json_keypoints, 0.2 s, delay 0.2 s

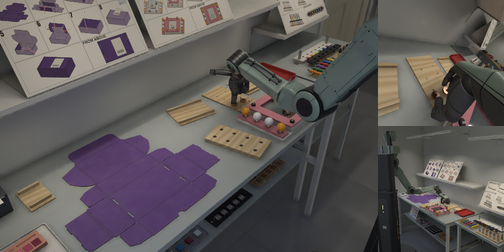R 433 -531 841, 0 -1 -100, -15 -99 1, 21, tips 23 28 128, 22 85 130, 8 52 89, -13 49 79. Base. Camera 459 813 1623, 11 -82 -57, -99 -12 -2
{"arm": {"points": [433.6, -529.6, 960.6, 436.4, -511.1, 840.3, 430.5, -551.7, 840.9], "thumb": [22.7, 28.2, 128.3], "index": [22.5, 84.7, 130.2], "middle": [8.2, 52.1, 89.5], "ring": [-13.3, 48.8, 79.4]}, "base": [0.0, 0.0, 0.000]}

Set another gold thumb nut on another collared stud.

{"arm": {"points": [434.7, -529.9, 938.1, 437.6, -511.3, 817.8, 431.6, -552.1, 818.4], "thumb": [22.7, 27.8, 128.5], "index": [22.5, 84.7, 130.1], "middle": [8.3, 52.1, 89.0], "ring": [-13.3, 48.9, 79.1]}}
